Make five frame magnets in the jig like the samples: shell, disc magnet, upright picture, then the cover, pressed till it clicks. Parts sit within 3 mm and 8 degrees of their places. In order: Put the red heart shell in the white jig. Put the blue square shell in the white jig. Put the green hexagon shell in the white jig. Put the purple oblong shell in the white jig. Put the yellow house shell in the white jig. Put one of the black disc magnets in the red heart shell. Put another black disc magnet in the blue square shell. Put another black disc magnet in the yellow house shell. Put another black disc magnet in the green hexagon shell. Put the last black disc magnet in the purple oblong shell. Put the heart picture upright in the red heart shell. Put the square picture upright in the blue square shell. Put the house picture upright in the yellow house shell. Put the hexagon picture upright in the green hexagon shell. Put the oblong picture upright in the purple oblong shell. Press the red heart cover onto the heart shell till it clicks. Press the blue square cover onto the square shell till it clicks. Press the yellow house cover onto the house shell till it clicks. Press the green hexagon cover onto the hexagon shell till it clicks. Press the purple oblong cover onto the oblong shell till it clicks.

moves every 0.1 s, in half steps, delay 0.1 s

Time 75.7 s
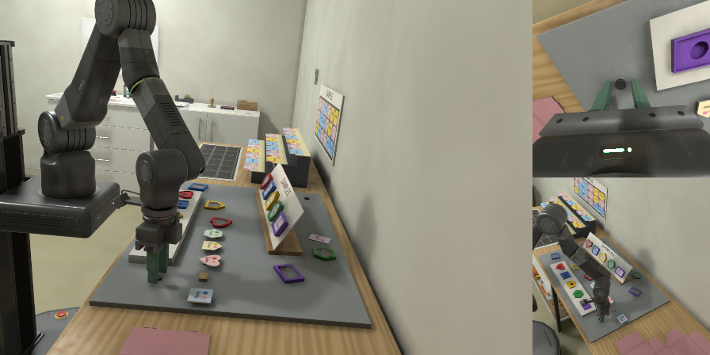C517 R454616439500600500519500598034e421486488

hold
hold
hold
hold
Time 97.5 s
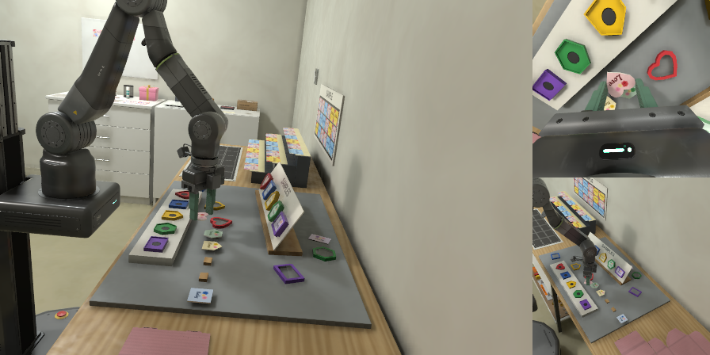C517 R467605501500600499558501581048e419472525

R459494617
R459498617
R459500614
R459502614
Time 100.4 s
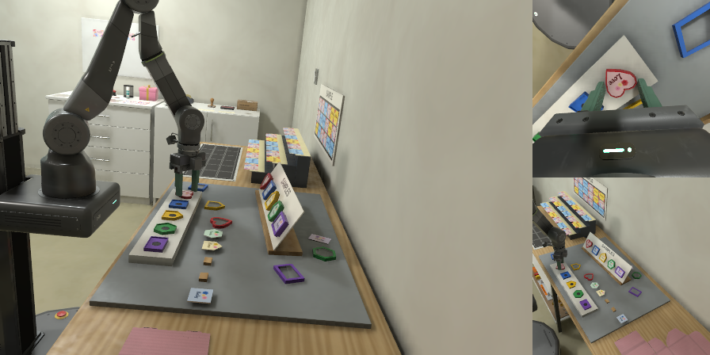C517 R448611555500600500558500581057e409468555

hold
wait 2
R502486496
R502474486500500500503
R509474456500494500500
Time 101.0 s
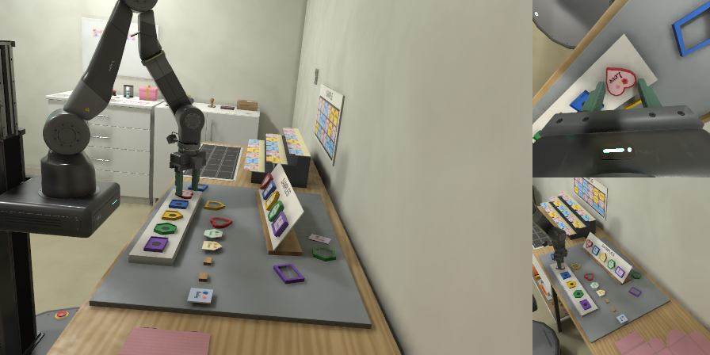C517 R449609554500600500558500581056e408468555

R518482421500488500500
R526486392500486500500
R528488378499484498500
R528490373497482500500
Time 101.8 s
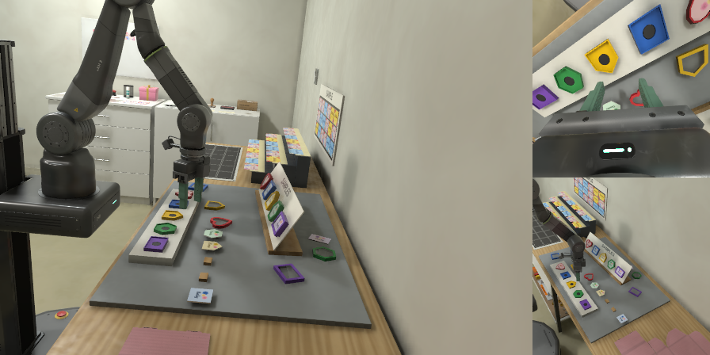C517 R459603510500600500540500592059e411467532

R528500373498484501500
R530502374497484500500
R530502374497482500500
R528504373497482500500
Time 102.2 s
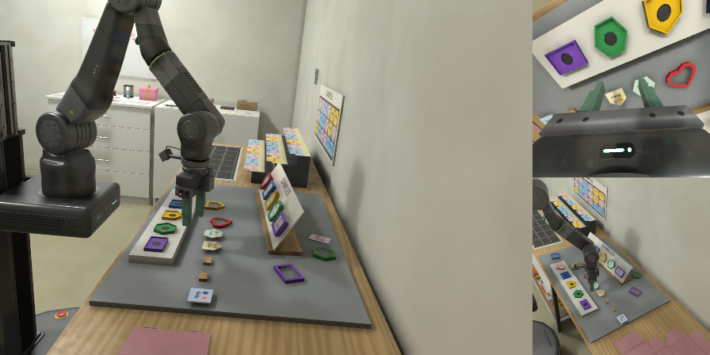C517 R465603483500600501528499596059e417472518

R528508373497482500500
R528510375499482498500
R529510377500482500500
R529510377498484501500
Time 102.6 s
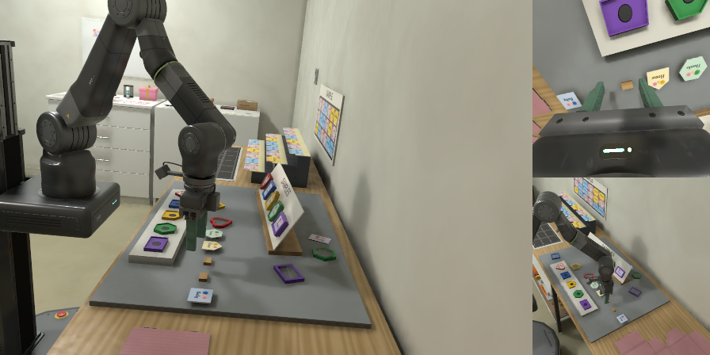C517 R471605455500600501515499599059e423480503

R528512378497484500500
R523514392499484498500
R519512410499486498500
R514512439
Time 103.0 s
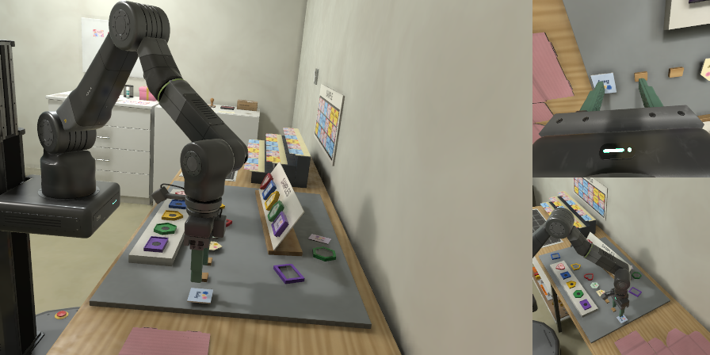C517 R477608431500600501503499600059e429492488

R508510464497496500500
R502506486
hold
hold
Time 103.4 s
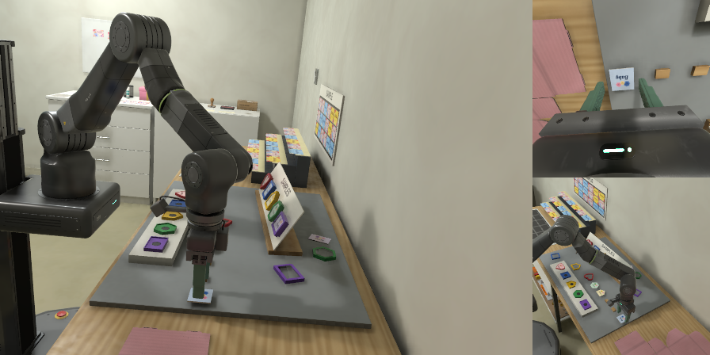C517 R479610423500600500500500600059e431498483

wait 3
R498498504
R498496504
R498496504
hold
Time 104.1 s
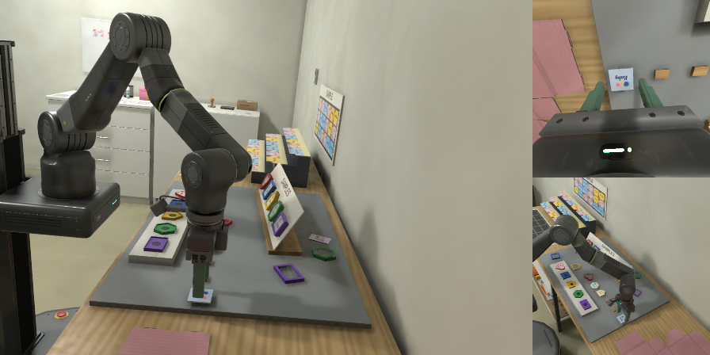C517 R479610424500600500500500600059e431498483

hold
hold
R498512501
R498526501
R498526501
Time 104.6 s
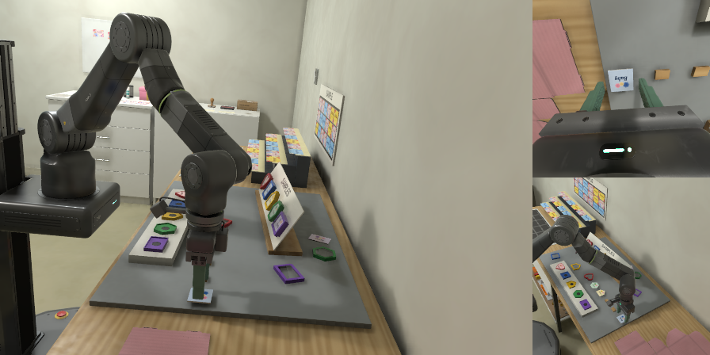C517 R479612424500600500500500600059e431498483

R498514501
R498504504
hold
R498498501
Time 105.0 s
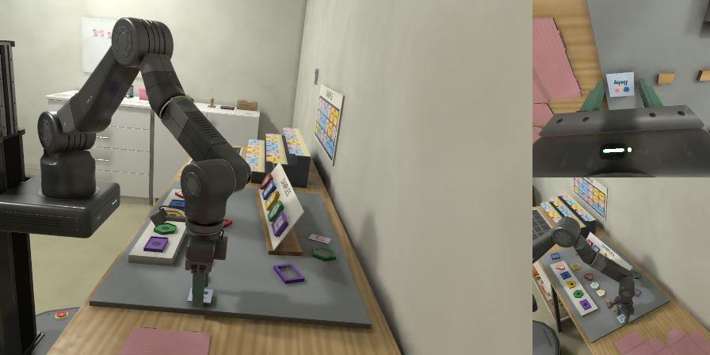C517 R479615424500600500500500600059e432500482

R498498501500502500482
R498498501
hold
hold
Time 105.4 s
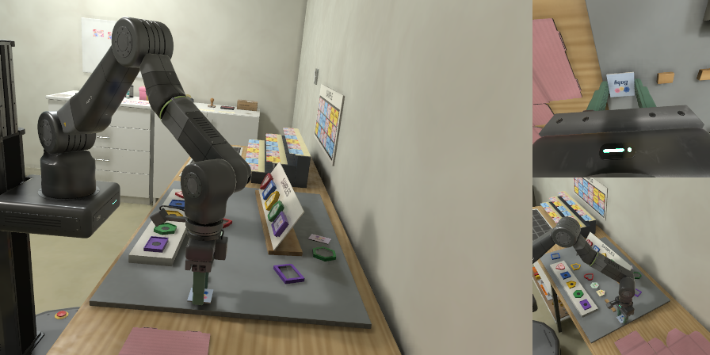C517 R479615424500600500501500600044e433500482

hold
R498498501500498500496
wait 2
R498486504
R495474514
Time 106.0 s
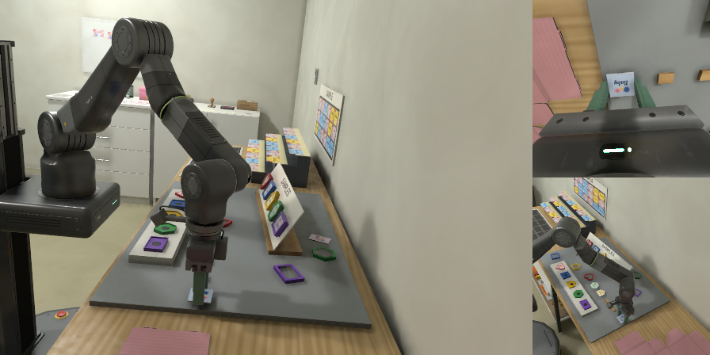C517 R479615424500600500500500600044e433500482

R486470541
R478474573
R470474599
R465476612
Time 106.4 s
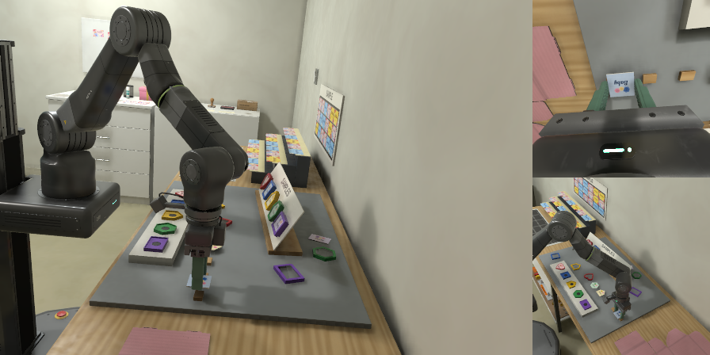C517 R476610432500600500500500600044e430493487

R463480616
R463482616
R466484617
R464486618
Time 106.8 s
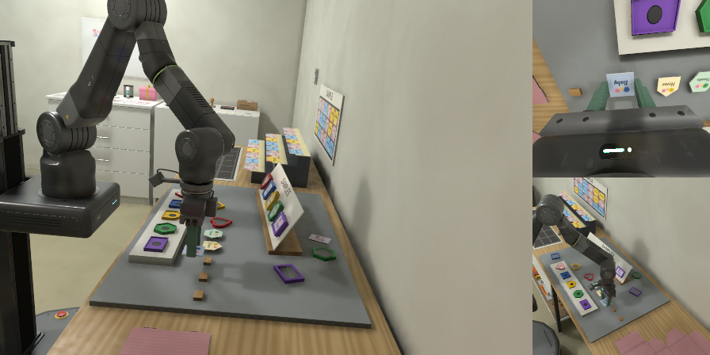C517 R469606456500600499500501600044e423481502

R464490618
R463490616502502499500
R463494616
R463496619
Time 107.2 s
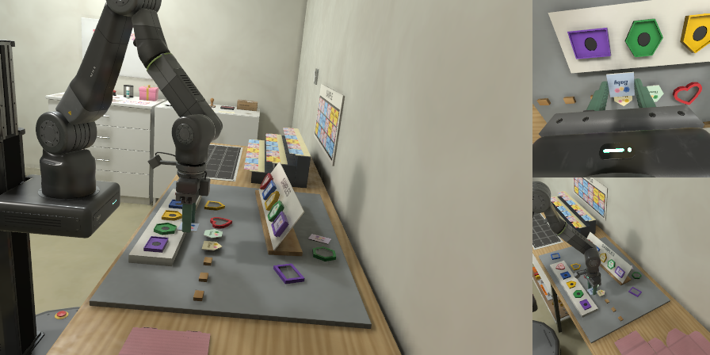C517 R462604481500600499500501600044e417472516

R464500618
R463502616
R463504616
R465506615
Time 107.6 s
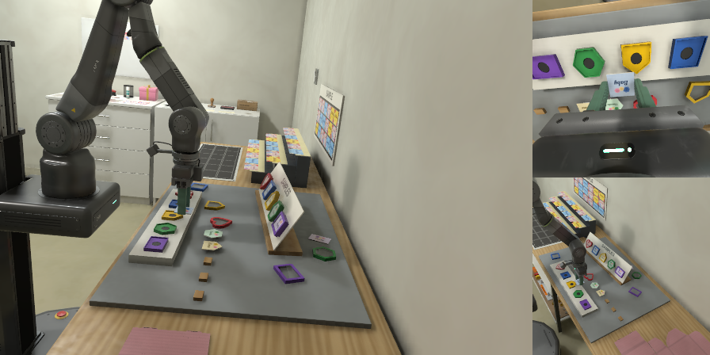C517 R454604506500600499501501600044e410467529

R469508604
R474508588
R482510562
R490510536
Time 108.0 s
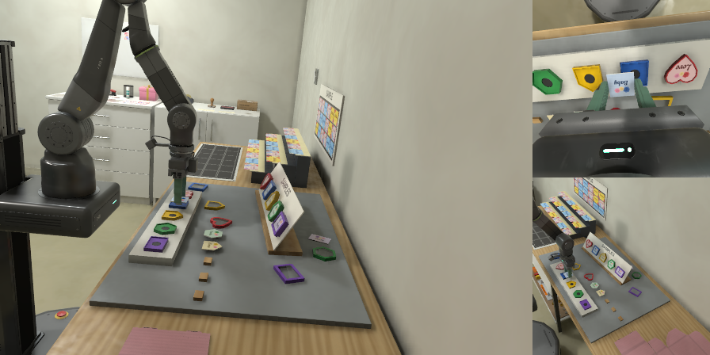C517 R447606528500600499501501600044e406465540

R497506515
hold
hold
hold
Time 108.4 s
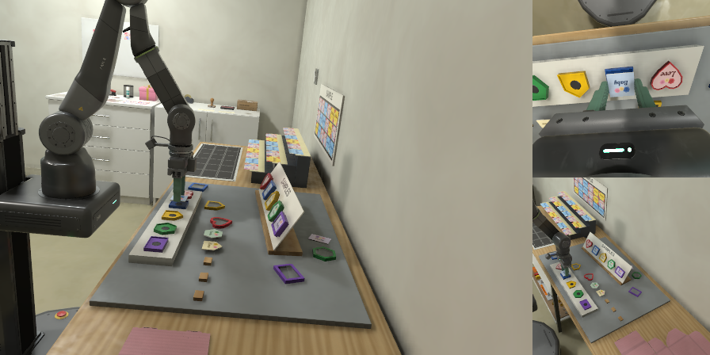C517 R446607533500600500501500600044e406465543

hold
R499500498
R500502497
hold
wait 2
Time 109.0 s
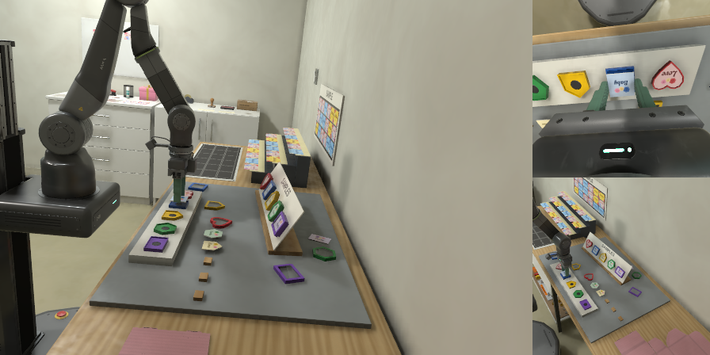C517 R446607533500600500501500600044e407466543

R499506498
R499514498
R500516500
R498512501500500500510
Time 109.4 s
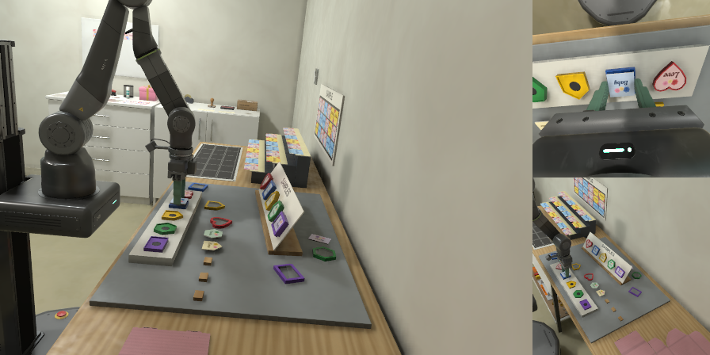C517 R446609532500600500501500600044e409466543

R497506500500500500508
hold
hold
hold
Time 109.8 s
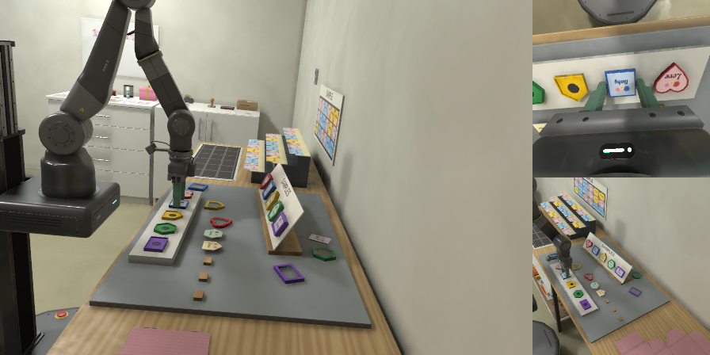C517 R446611532500600500501500600052e410467543

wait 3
R500486497
R506474491500500500507
R520472464
R537476434
